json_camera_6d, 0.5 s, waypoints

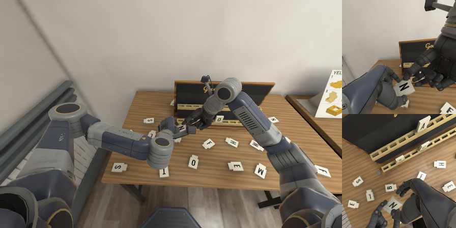R 75 45 564, -78 53 34, 52 22 83, 42, tips 15 19 124, 23 76 126, 6 76 125, -10 40 66, -21 39 60. L 35 67 568, 45 29 85, 34 82 -46, 24, tips 15 -19 124, 15 -70 126, 6 -45 63, -10 -43 56, -22 -42 51. Base. Camera 1418, 0 -69 -72
{"right": {"position": [0.075, 0.045, 0.564], "rotation": [-0.359, -0.820, 0.446, 0.517, 0.223, 0.826], "gripper": 0.042, "thumb": [0.015, 0.019, 0.124], "index": [0.023, 0.076, 0.126], "middle": [0.006, 0.076, 0.125], "ring": [-0.010, 0.040, 0.066], "little": [-0.021, 0.039, 0.060]}, "left": {"position": [0.035, 0.067, 0.568], "rotation": [0.829, -0.492, -0.267, 0.339, 0.821, -0.460], "gripper": 0.024, "thumb": [0.015, -0.019, 0.124], "index": [0.015, -0.070, 0.126], "middle": [0.006, -0.045, 0.063], "ring": [-0.010, -0.043, 0.056], "little": [-0.022, -0.042, 0.051]}, "base": [0.000, 0.000, 0.000]}

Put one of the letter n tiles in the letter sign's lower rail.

{"right": {"position": [0.057, 0.054, 0.564], "rotation": [-0.352, -0.820, 0.452, 0.514, 0.235, 0.825], "gripper": 0.042, "thumb": [0.015, 0.019, 0.124], "index": [0.023, 0.077, 0.125], "middle": [0.006, 0.076, 0.125], "ring": [-0.010, 0.040, 0.066], "little": [-0.021, 0.040, 0.059]}, "left": {"position": [0.034, 0.066, 0.568], "rotation": [0.826, -0.498, -0.265, 0.348, 0.819, -0.456], "gripper": 0.010, "thumb": [0.015, -0.023, 0.123], "index": [0.015, -0.066, 0.125], "middle": [0.006, -0.044, 0.065], "ring": [-0.010, -0.042, 0.058], "little": [-0.022, -0.041, 0.053]}, "base": [0.000, 0.000, 0.000]}
